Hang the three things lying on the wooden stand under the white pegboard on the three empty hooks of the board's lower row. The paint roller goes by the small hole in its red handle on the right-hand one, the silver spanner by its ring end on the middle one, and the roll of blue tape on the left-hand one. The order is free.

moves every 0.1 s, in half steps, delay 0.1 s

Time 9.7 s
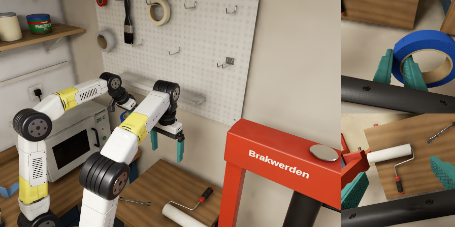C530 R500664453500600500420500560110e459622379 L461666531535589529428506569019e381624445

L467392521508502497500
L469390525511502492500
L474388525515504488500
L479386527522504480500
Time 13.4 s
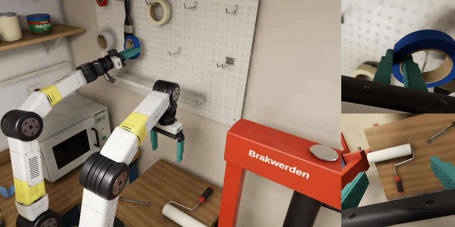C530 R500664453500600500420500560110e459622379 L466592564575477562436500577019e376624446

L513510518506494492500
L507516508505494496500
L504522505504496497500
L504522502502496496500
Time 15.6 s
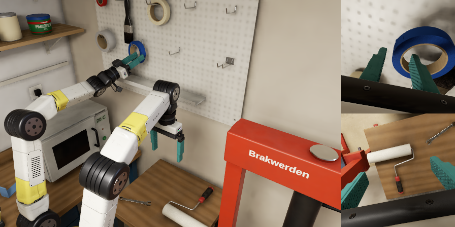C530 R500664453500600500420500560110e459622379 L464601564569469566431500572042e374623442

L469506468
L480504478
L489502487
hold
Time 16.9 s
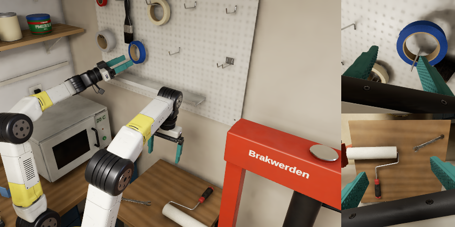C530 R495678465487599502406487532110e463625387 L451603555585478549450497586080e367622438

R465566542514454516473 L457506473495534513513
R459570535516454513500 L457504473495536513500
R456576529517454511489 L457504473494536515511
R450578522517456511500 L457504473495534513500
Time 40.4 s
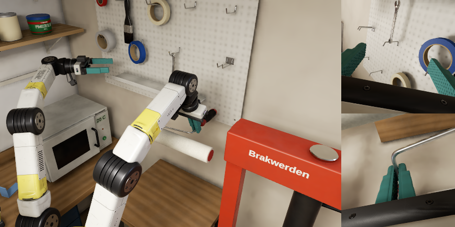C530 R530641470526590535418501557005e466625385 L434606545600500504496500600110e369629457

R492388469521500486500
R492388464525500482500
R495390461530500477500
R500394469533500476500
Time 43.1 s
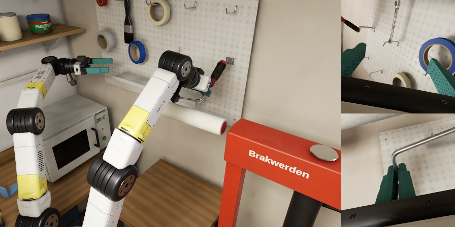C530 R538607471545563563418501557005e463624379 L434606545600500504496500600110e369629457

R503510504505500496500
R503510504506500497500
R504510502506500497500
R505512503506500497500
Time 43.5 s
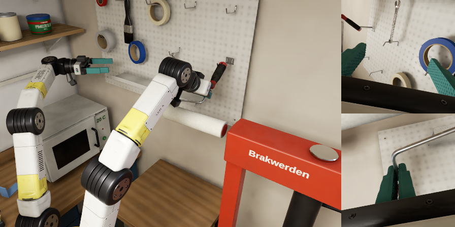C530 R539610473547559566418502557005e460622375 L434606545600500504496500600110e369629457

R503510504507500495500
R504508505507500495500
R505508503507500495500
R505510503507500495500
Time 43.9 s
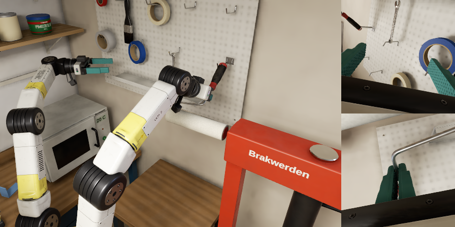C530 R540613474549553569418502557005e457622370 L434606545600500504496500600110e369629457

R503508504507502495500
R501506503
R499502502503500499500
R492502507507506504500
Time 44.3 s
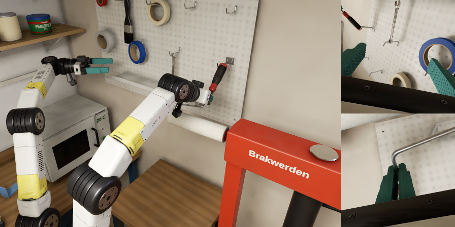C530 R541614476552548571419502558005e455621367 L434606545600500504496500600110e369629457

R482502518512516511500
R471502530518526518500
R465498536520530522500
R472496533520526517500
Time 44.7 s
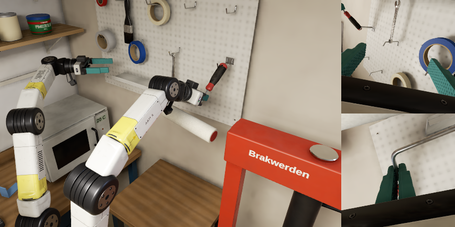C530 R535615482559546567431484571005e454621368 L434606545600500504496500600110e369629457

R483498525517516511500
R500502504507502499500
R516508486496486487500
R532510474489476478500
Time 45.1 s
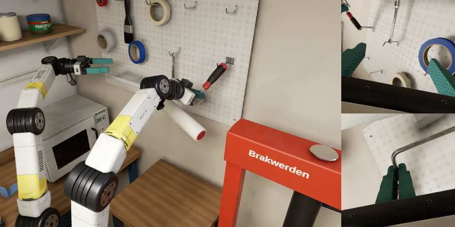C530 R535616484560541568433481571005e453621367 L434606545600500504496500600110e369629457

R542512467485472472500
R541508474487476473500
R531506484493486478500
R511506501504500493500
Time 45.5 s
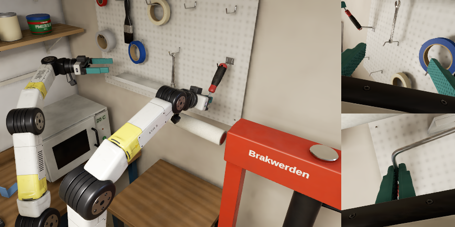C530 R542617479555537575419500559005e452621363 L434606545600500504496500600110e369629457

R491506518512512506500
R476506533522522518500
R469502542528526524500
R473500540525522522500
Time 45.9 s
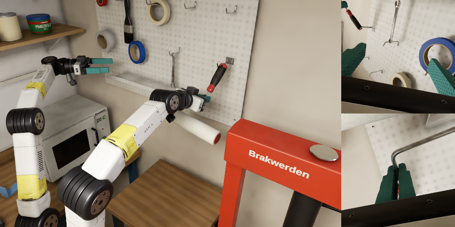C530 R537617484562533571430483569005e451621364 L434606545600500504496500600110e369629457

R484500530518514514500
R503506513507502499500
R521512495497490487500
R538518484489482474500
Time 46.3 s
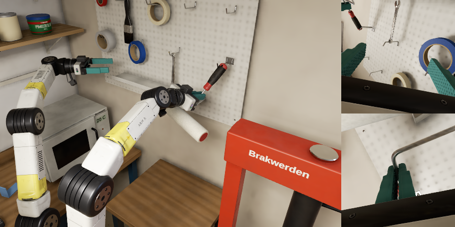C530 R536618487563529572432477569005e451621364 L434606545600500504496500600110e369629457

R549520476483478467500
R548516477484480469500
R542514488488486476500
R523512503499496488500
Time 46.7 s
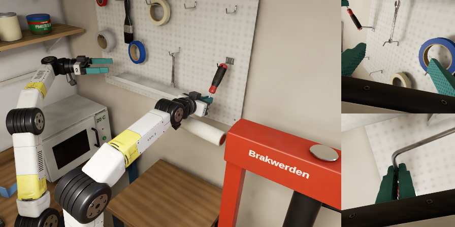C530 R544619482558523578420499560005e451621361 L433606545600500504496500600110e369629457

R504512518510506503500
R491512531515514515500
R482510540520516522500
R481508542522516523500
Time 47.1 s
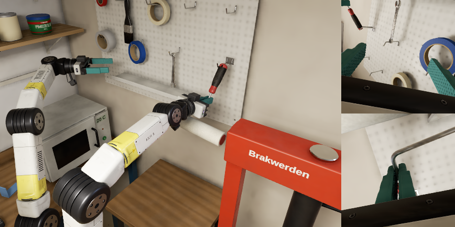C530 R541620485563519575425487565005e449621362 L434606544600500504496500600110e369629457

R483506541520514522500
R490504537518512518500
R504508522509502505500
R522514505498492490500
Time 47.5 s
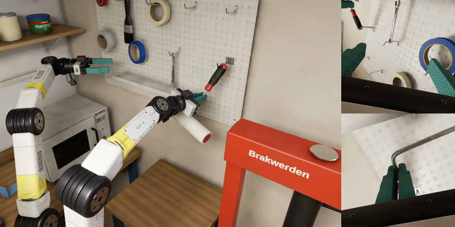C530 R537619491567516573432472568005e450621365 L433606545600500504496500600110e369629457

R534518495490488481500
R541520490485488477500
R542518488485488477500
R540516489486490479500
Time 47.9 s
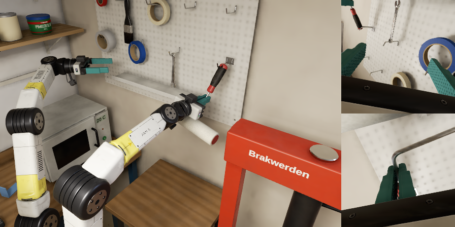C530 R542621488562512578423487563006e450621363 L433606545600500504496500600110e369629457

R532512494488494485500
R523510499492496489500
R520508501495496493500
R518506500495496493500
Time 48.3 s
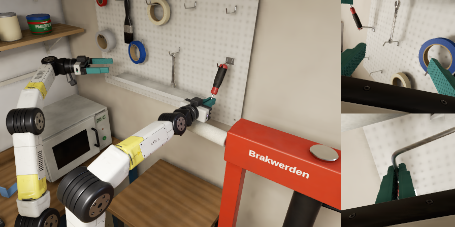C530 R546622486560509580420498560005e452621362 L434606545600500504496500600110e369629457

R519506498495496493500
R516506499494496495500
hold
hold
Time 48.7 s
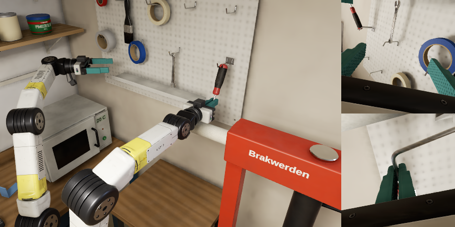C530 R548622486558508581419503558005e455622360 L434606545600500504496500600110e369629457

R505504503
hold
hold
hold
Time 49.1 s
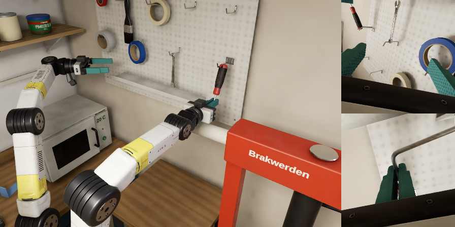C530 R549622486558508581419503558005e456622360 L434606545600500504496500600110e369629457

R504504505499502502500
R506504505500502500500
R509506509504502497500
R511508514506500497500e511500517
R512508515509500496500e512500520
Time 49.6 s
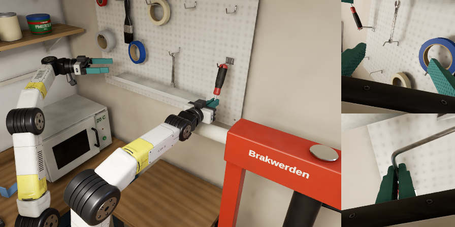C530 R550623487559504581419504559005e457622362 L434606545600500504496500600110e369629457

R509506514508500497500e506500523
R509504509506502497500e497498528
R509502509506502497500
R509500509506500497500
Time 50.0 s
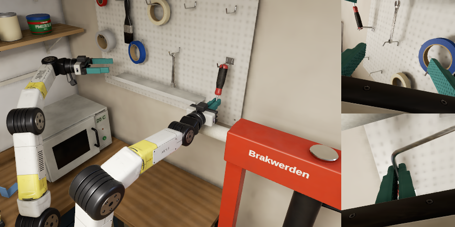C530 R552624490559495581419503559005e457622367 L434606545600500504496500600110e369629457

R506500510506500497500
R506500510507502495500e482498547
R506500510507500495500e481498553
R508498511507500495500e485502551
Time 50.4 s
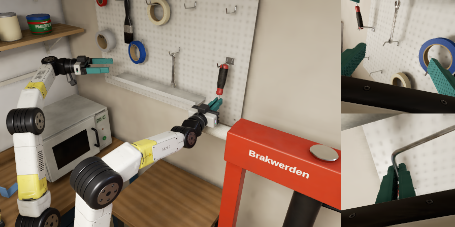C530 R554625493558488580419504559005e454621376 L434606545600500504496500600110e369629457

R512498508505502494500
R512498508506500492500
R510498507506500492500
R512498508505500494500
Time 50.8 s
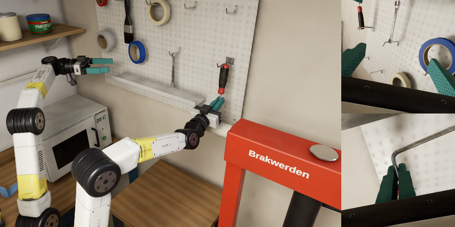C530 R557625496557481580420505559005e452622385 L434606545600500504496500600110e369629456

R512498508505500494500
R512498508505500491500
R510500507504500493500
R507500504505500496500
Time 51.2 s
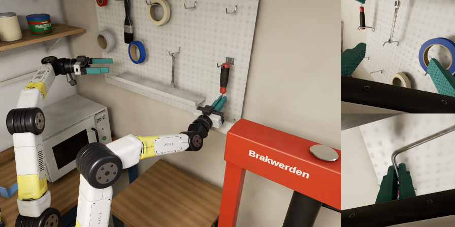C530 R560625498556475579420508559005e453624393 L434606545600500504496500600110e369629456

R504498500
R501498498501500498500
hold
hold
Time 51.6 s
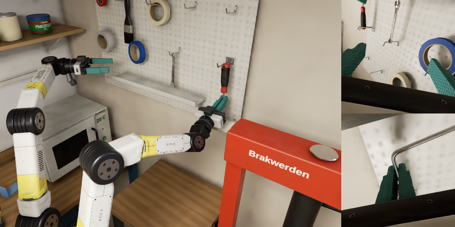C530 R561625499555473579420509559005e453624395 L434606545600500504496500600110e369629456

hold
hold
hold
R500496496
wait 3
R500498496500500500535
hold
hold
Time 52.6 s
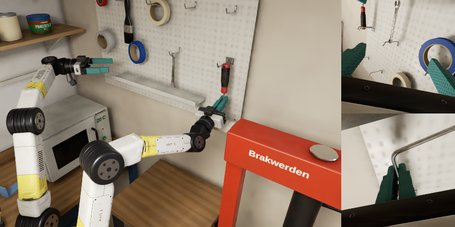C530 R561625499556473579420509559011e453624395 L434606545600500504496500600110e369629457

hold
hold
hold
R497500494
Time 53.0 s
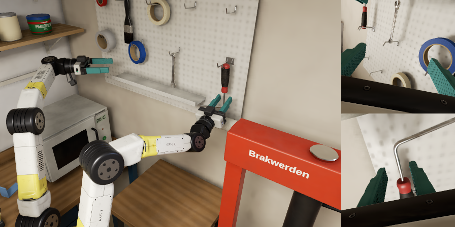C530 R561625499556473579420509559040e453624395 L434606545600500504496500600110e369629457

R492502489
R486502479
R478504468
R473506461
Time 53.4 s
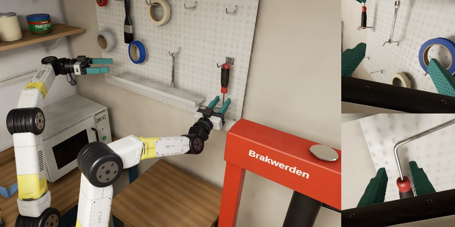C530 R558626495556473578420509560040e452623389 L434606545600500504496500600110e369629457

R470508458
R465514455
R461520453
R460524455
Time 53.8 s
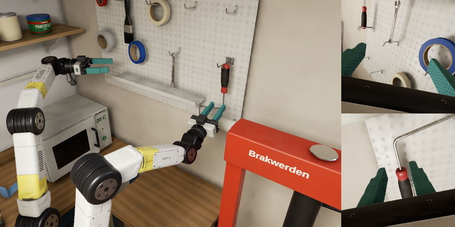C530 R550630486556473578420508560040e456621369 L434606545600500504496500600110e369629457

R459526458
R464522465e531516431
R474516475
R484508487
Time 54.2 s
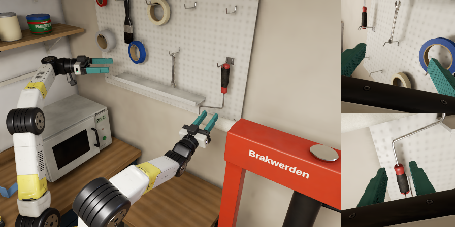C530 R543635479556472578420509560040e463624353 L434606545600500504496500600110e369629457

hold
hold
hold
hold
hold
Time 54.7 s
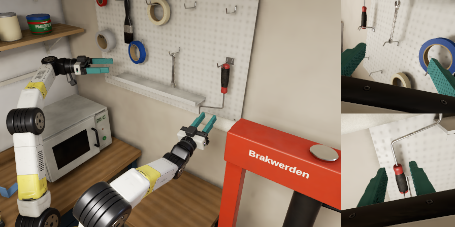C530 R542635478556473579420509560040e463625352 L434606545600500504496500600110e369629457

hold
hold
hold
hold
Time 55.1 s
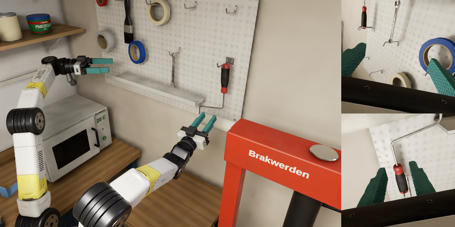C530 R542635478556473579420509559040e463625352 L434606545600500504496500600110e369629457

hold
hold
hold
hold
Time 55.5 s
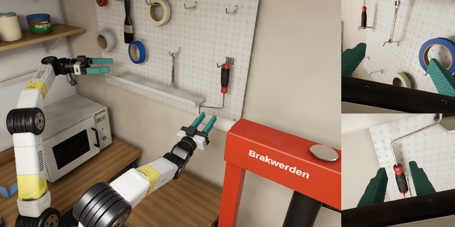C530 R542635478556473579420509559040e463625352 L434606545600500504496500600110e369629457

done
